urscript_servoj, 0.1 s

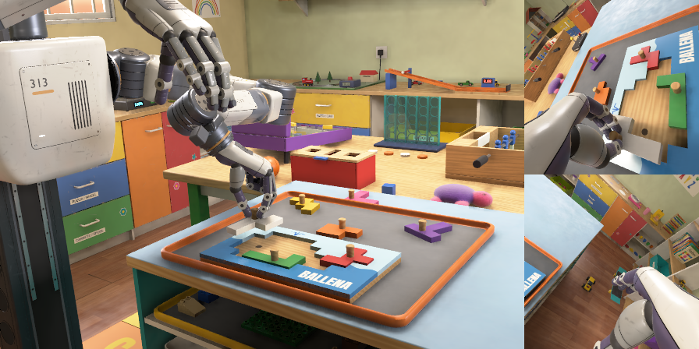R joints 106 33 -76 92 -108 92 -124, 609 -124 338, 0 0 -100, 100 0 0, 96, tips 15 -12 123, 21 106 124, 4 106 125, -13 107 122, -28 104 102. L joints 72 38 -81 125 44 -115 115, 475 154 77, 0 0 -100, -78 -62 0, 6, tips 15 -36 124, 24 -57 125, 7 -55 125, -10 -42 58, -21 -41 53. Torso joints 607. Camera 1130 -653 431, -59 76 -26, 80 60 -6
servoj([1.8418, 0.5746, -1.3264, 1.5998, -1.8824, 1.6124, -2.1616]) # right
rq_move(0) # right
set_thumb([0.015, -0.012, 0.123]) # right
set_index([0.021, 0.106, 0.124]) # right
set_middle([0.004, 0.106, 0.125]) # right
set_ring([-0.013, 0.107, 0.122]) # right
set_little([-0.028, 0.104, 0.102]) # right
servoj([1.2580, 0.6555, -1.4179, 2.1747, 0.7664, -2.0009, 2.0028]) # left
rq_move(240) # left
set_thumb([0.015, -0.036, 0.124]) # left
set_index([0.024, -0.057, 0.125]) # left
set_middle([0.007, -0.055, 0.125]) # left
set_ring([-0.010, -0.042, 0.058]) # left
set_little([-0.021, -0.041, 0.053]) # left
set_torso([0.607])

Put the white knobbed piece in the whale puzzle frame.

servoj([1.8413, 0.5755, -1.3262, 1.6016, -1.8825, 1.6119, -2.1607]) # right
servoj([1.2825, 0.6551, -1.4935, 2.1635, 0.7643, -1.9609, 2.0562]) # left
rq_move(255) # left
set_thumb([0.016, -0.041, 0.122]) # left
set_index([0.023, -0.054, 0.124]) # left
set_middle([0.007, -0.053, 0.124]) # left
set_ring([-0.010, -0.043, 0.058]) # left
